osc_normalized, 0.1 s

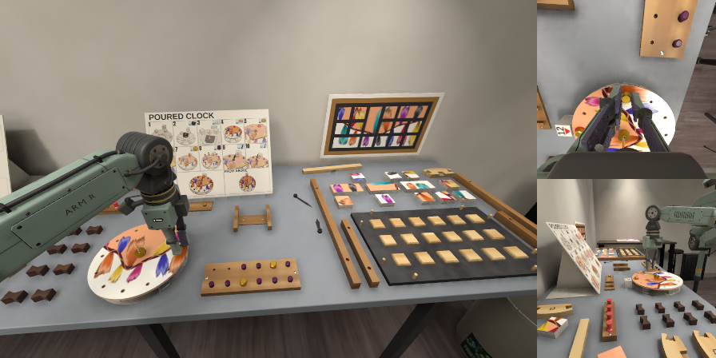R 606 213 935, 0 0 -100, -100 -9 0, 14. Base. Camera 245 -2 1363, 83 -2 -55, -2 -100 0

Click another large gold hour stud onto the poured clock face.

[0.000, 0.001, -0.012, 0.000, 0.000, 0.000, 1.00, 0.000, 0.000, 0.000]
